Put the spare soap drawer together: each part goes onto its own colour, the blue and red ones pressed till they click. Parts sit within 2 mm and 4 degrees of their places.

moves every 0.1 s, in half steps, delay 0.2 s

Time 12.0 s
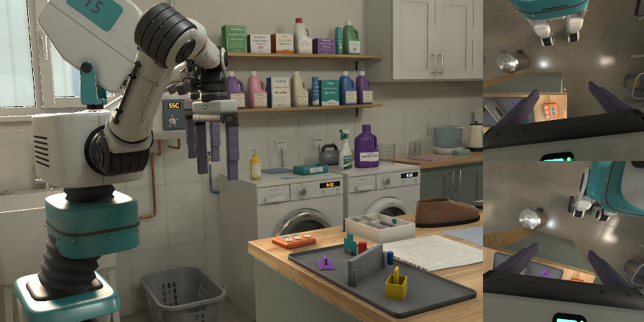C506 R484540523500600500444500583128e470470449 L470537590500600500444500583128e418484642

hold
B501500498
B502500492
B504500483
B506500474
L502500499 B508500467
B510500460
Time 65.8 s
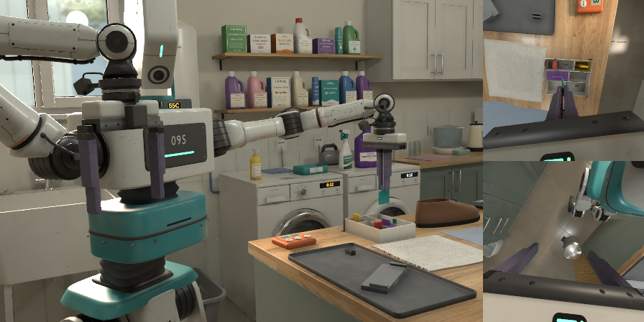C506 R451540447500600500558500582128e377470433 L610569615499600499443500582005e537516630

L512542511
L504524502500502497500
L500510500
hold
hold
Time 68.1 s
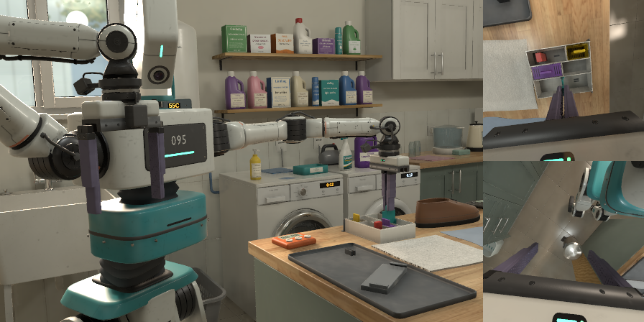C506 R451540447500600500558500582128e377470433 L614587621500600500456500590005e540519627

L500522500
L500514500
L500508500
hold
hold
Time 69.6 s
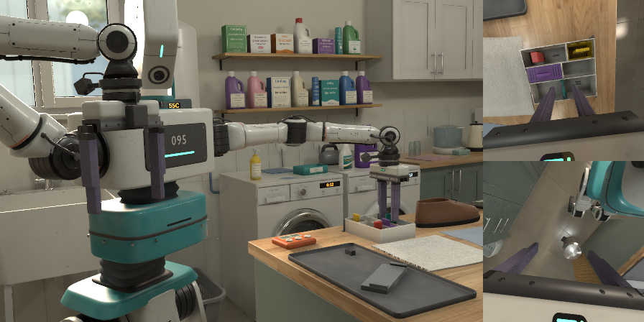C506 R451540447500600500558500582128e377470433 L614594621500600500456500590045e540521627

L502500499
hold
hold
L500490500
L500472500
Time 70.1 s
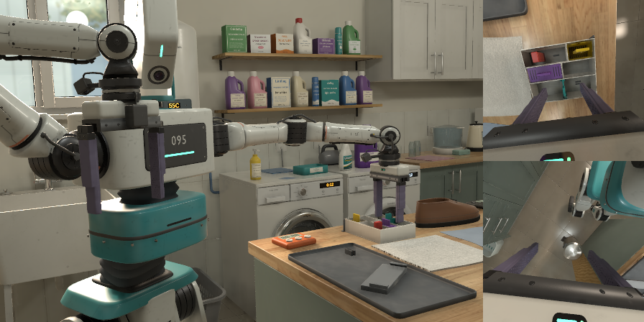C506 R451540447500600500558500582128e377470433 L614594621500600500456500590084e540521627

L496446495500496500500
L494422487500486500500
L490418472500470500500
L485434453498452501500
L481460438498438501500
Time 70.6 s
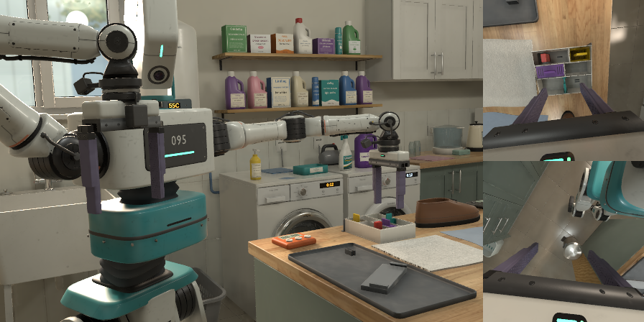C506 R451540447500600500558500582128e377470433 L614580618500600500449500586084e539518628

L478484431500432500500
L477496429500428500500e500494500
L477500429498428501500e500490497
L478500428498428501500
L477500429498426501500
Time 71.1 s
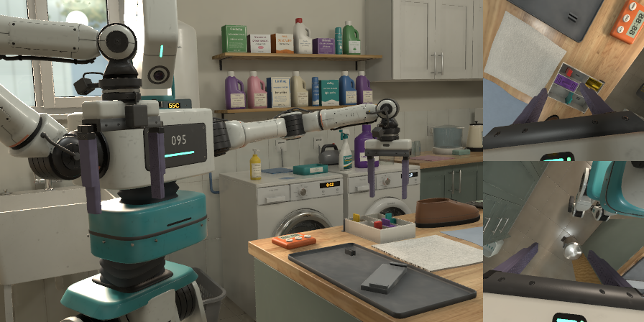C506 R451540447500600500558500582128e377470433 L608573601500600500409500542084e539516628

L475500427498426501500
L477500426500428500500
L478500428500428500500
L477502429499428498500
L477500429497426500500
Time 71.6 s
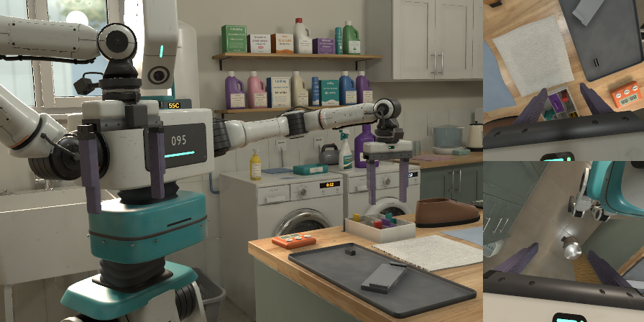C506 R451540447500600500558500582128e377470433 L602573581500600501403500474084e541515625

L478500431498426501500
L477500429498428501500
L478500428500428500500
L478500428500426500500e519484462
L477500429500428500500
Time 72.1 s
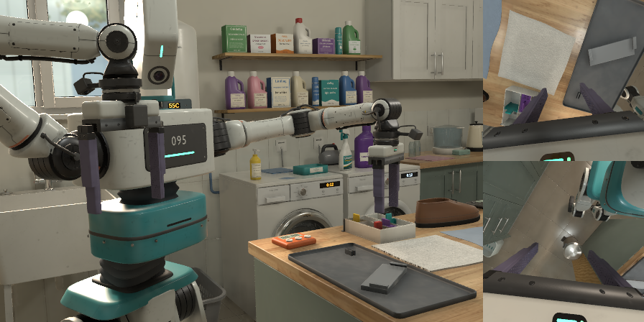C506 R451540447500600500558500582128e377470433 L595573561500600500442500419084e545514618

L477498429500428500500
L477500429499426498500
L477500429499426498500
L477500429498428501500
L478502428498428501500
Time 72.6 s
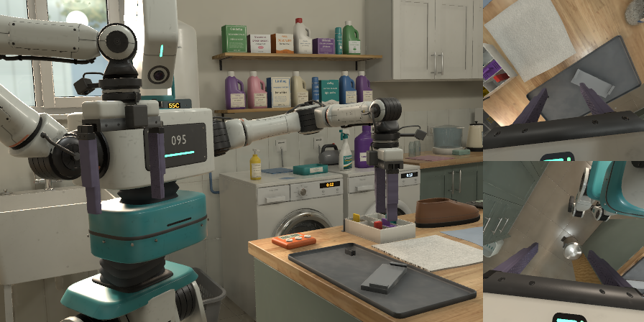C506 R451540447500600500558500582128e377470433 L589573542501600501508500400084e550511607

L480502429500428500500
L479510432500430500500
L479526435500434500500e507496451
L483546450500446500500
L488562466499464498500
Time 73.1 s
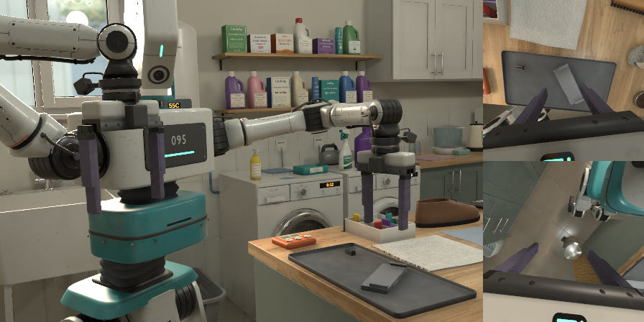C506 R451540447500600500558500582128e377470433 L583575522500600501568500427084e554510593

L493564482497482500500
L498546494498494501500
L500526500
L500510500
hold
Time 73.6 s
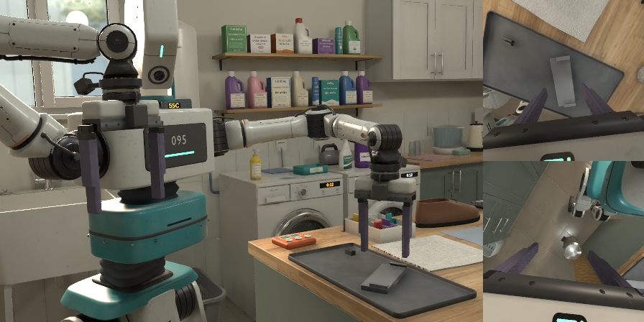C506 R451540447500600500558500582128e377470433 L580589516500600501584501445084e555514586

hold
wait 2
L500506500
L500512500
L500522500
L503532500
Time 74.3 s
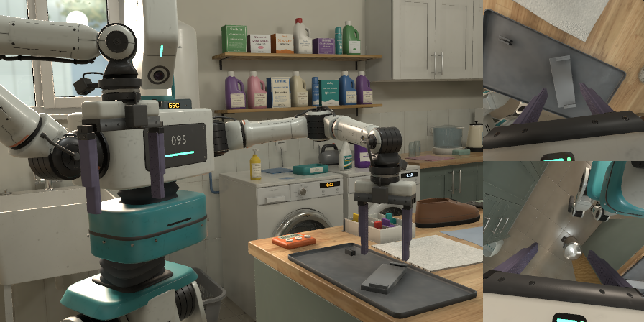C506 R451540447500600500558500582128e377470433 L580590516500600500583500445084e555514586

L501536502
L500536500499498498500
L500536500
L501532502
L500524500
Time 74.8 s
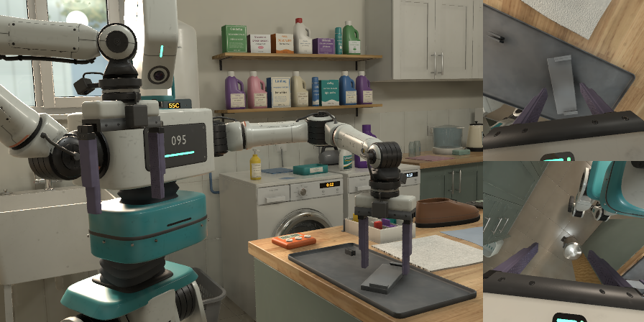C506 R451540447500600500558500582128e377470433 L580599516500600500584500446084e556518585

L502516499
hold
L500502500
hold
hold
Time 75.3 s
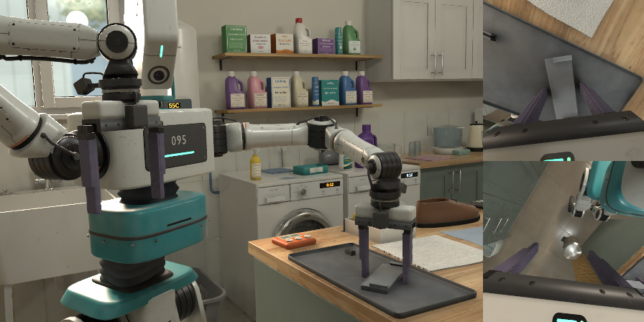C506 R451540447500600500558500582128e377470433 L581604516500600500584500446084e556521585

L500500500500500500460
L500500500500500500460
L500500500500500500460
L500500500500500500460
L500500500500500500460
L501500502500500500490
L500498500500500500490
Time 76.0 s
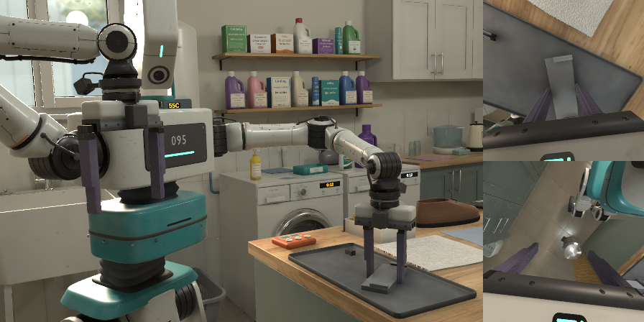C506 R451540447500600500558500582128e377470433 L581604516500600500584500446059e556521585

L500484500500500500490
L500462500
L500432500
L499410506500502500500
L497406522501508502500
L498414542501516502500e490460542
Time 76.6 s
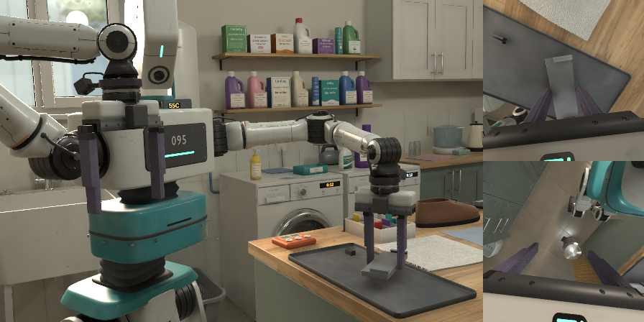C506 R451540447500600500558500582128e377470433 L581593516501600500584499446059e556517586

L498440571500526500500
L496468595501534502500
L496488608501540502500
L496496611501542502500
L494500612501542502500
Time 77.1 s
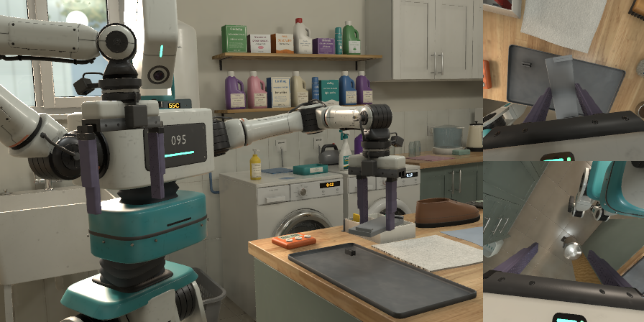C506 R451540447500600500558500582128e377470433 L580576534500600500569499428059e552510601

L494500612503542500500
L496500613502540499500
L496500613500540500500
L495500609501540502500
L496500601503538500500
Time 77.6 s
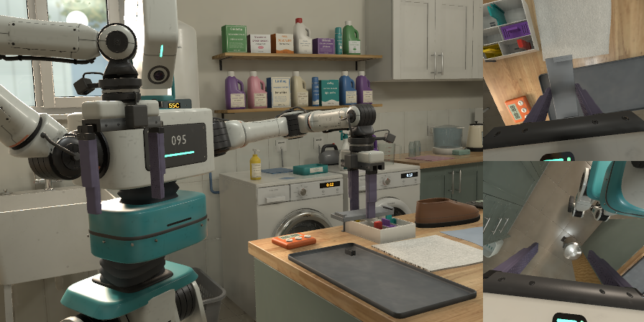C506 R451540447500600500558500582128e377470433 L579576565501600500536499407059e540515626

L497500574501528502500
L498500545501518502500
L499500521
L501500507502502499500
hold
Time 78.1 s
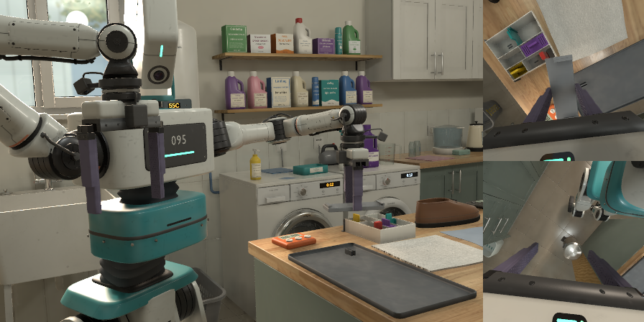C506 R451540447500600500558500582128e377470433 L578576586500600500510500401059e528520640

hold
hold
B500500504
B500500516
B500500533
R501500502 L500500503 B500500549
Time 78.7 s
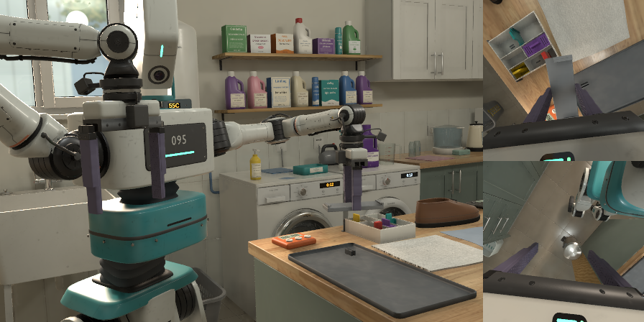C506 R452540447500600500557500582128e377470433 L578576587500600501511501401059e527520640

B500500559
R501500502 L498500501 B500500564
L498500501 B500500565
B500500560
B500500549
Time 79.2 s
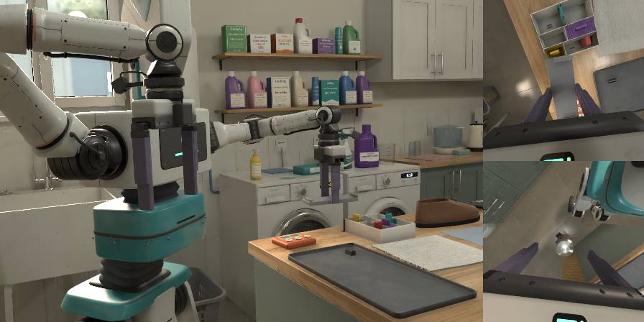C506 R470540453500600500539500592128e398470424 L564576616500600500531500405059e506521656

B500500534
R499500498 L500498497 B500500518
L502500496
R499500498
L502500499
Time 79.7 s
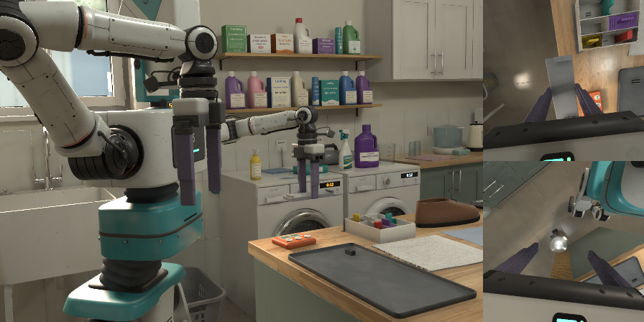C506 R482540459500600500526500597128e417469420 L552576634500600500544500410059e486521667

hold
R500500500
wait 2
L500514500
L500530500
L502546499
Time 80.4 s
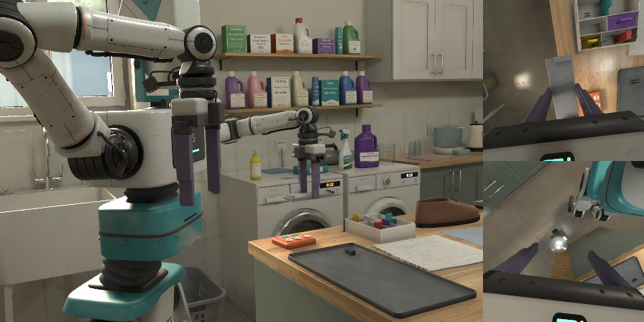C506 R481540458500600500526500597128e417470420 L553576633500600500544500410059e486520666

L502558499
L500564500
L499564498
L502560499
L502554499
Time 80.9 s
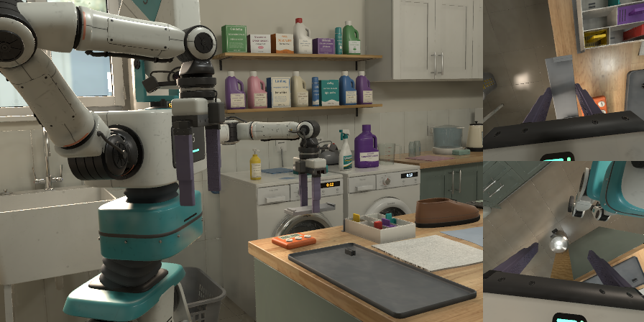C506 R481540458500600500526500597128e417470420 L553590633500600501544501410059e486521667

L502540499
L500526500
L500516500
L498514501
L500510500
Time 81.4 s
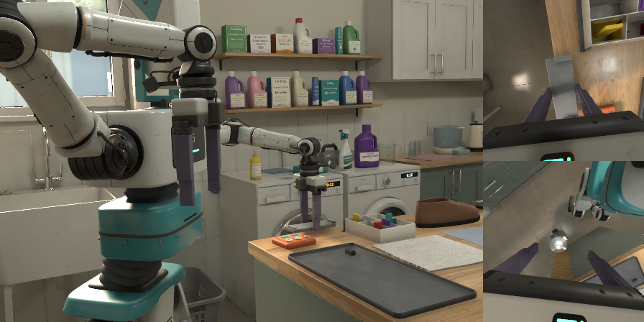C506 R481540458500600500526500597128e417470420 L553602632500600500544500410059e487522666

L500506500
hold
L500502500
hold
hold
L500502500500500500517
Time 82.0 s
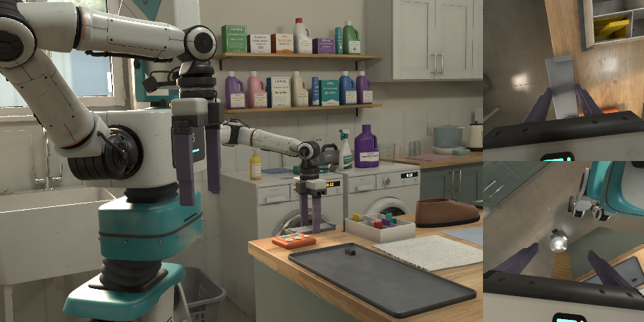C506 R481540458500600500526500597128e417470420 L553605633500600500544500410059e487522666

hold
hold
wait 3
L500492500
L500480500
L500460500
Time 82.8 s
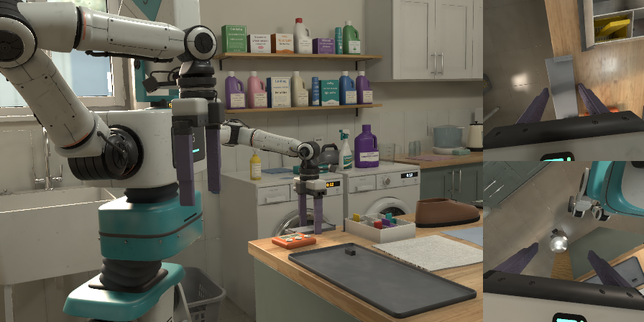C506 R481540458500600500526500597128e417470420 L553605633500600500544500410076e487522666

L500440500497500500500
L498432501492498496500
L497438502483496491500
L494456505473496486500
L492474506466494483500e426518513
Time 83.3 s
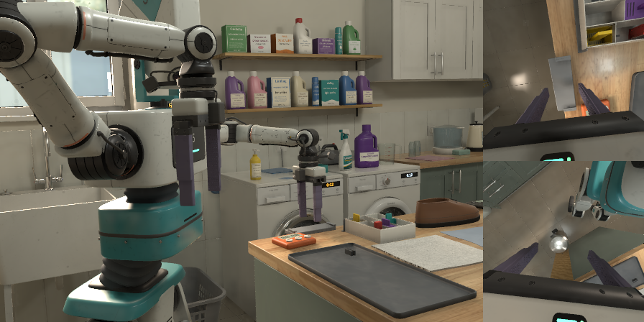C506 R481540458500600500526500597128e417470420 L553593633502600497544497410076e484522667

L492486506461494480500e423524510
L495492507460494478500e423526505
L493494508460492478500e426530500
L492494509461492477500
L492494509463494476500
